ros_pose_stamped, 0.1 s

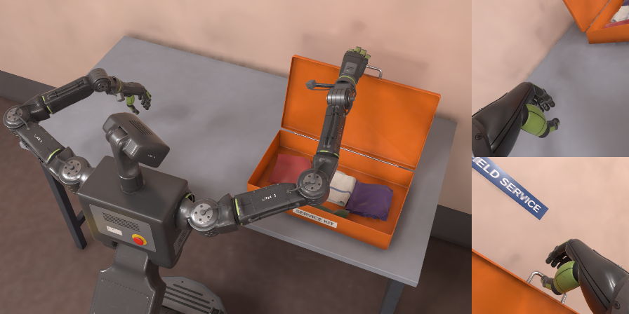R 701 -461 437, 82 -1 -58, 58 -1 82, 26, tips 15 26 124, 21 68 126, 4 68 125, -13 68 121, -28 70 109. L 474 253 191, 4 -9 -100, -86 51 -8, 24, tips 15 -27 124, 21 -66 125, 4 -66 125, -12 -67 122, -28 -69 109. Base. Camera -766 -670 1562, 62 27 -74, 38 -93 -2
right_pose: {position: {x: 0.7008, y: -0.4607, z: 0.4374}, orientation: {x: 0.632, y: 0.624, z: 0.323, w: 0.328}}
right_gripper: {position: 0.0263}
right_thumb: {thumb_x: 0.0152, thumb_y: 0.0264, thumb_z: 0.1242}
right_index: {index_x: 0.0210, index_y: 0.0676, index_z: 0.1257}
right_middle: {middle_x: 0.0040, middle_y: 0.0677, middle_z: 0.1253}
right_ring: {ring_x: -0.0126, ring_y: 0.0678, ring_z: 0.1215}
right_little: {little_x: -0.0276, little_y: 0.0698, little_z: 0.1091}
left_pose: {position: {x: 0.4744, y: 0.2528, z: 0.1908}, orientation: {x: 0.495, y: -0.868, z: 0.048, w: 0.002}}
left_gripper: {position: 0.0240}
left_thumb: {thumb_x: 0.0150, thumb_y: -0.0274, thumb_z: 0.1241}
left_index: {index_x: 0.0209, index_y: -0.0664, index_z: 0.1252}
left_middle: {middle_x: 0.0038, middle_y: -0.0664, middle_z: 0.1250}
left_ring: {ring_x: -0.0122, ring_y: -0.0672, ring_z: 0.1219}
left_little: {little_x: -0.0278, little_y: -0.0687, little_z: 0.1092}
base: {forward: 0.0000, left: 0.0000, turn_left: 0.000}

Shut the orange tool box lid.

right_pose: {position: {x: 0.7057, y: -0.4720, z: 0.4326}, orientation: {x: 0.631, y: 0.624, z: 0.324, w: 0.328}}
right_gripper: {position: 0.0261}
right_thumb: {thumb_x: 0.0153, thumb_y: 0.0257, thumb_z: 0.1244}
right_middle: {middle_x: 0.0038, middle_y: 0.0680, middle_z: 0.1253}
right_ring: {ring_x: -0.0124, ring_y: 0.0676, ring_z: 0.1216}
right_little: {little_x: -0.0281, little_y: 0.0694, little_z: 0.1096}
left_pose: {position: {x: 0.4745, y: 0.2527, z: 0.1907}, orientation: {x: 0.495, y: -0.868, z: 0.048, w: 0.002}}
left_gripper: {position: 0.0243}
left_thumb: {thumb_x: 0.0148, thumb_y: -0.0264, thumb_z: 0.1243}
left_index: {index_x: 0.0209, index_y: -0.0667, index_z: 0.1252}
left_middle: {middle_x: 0.0037, middle_y: -0.0673, middle_z: 0.1250}
left_ring: {ring_x: -0.0122, ring_y: -0.0673, ring_z: 0.1219}
left_little: {little_x: -0.0274, little_y: -0.0687, little_z: 0.1090}
base: {forward: 0.0000, left: 0.0001, turn_left: 0.000}
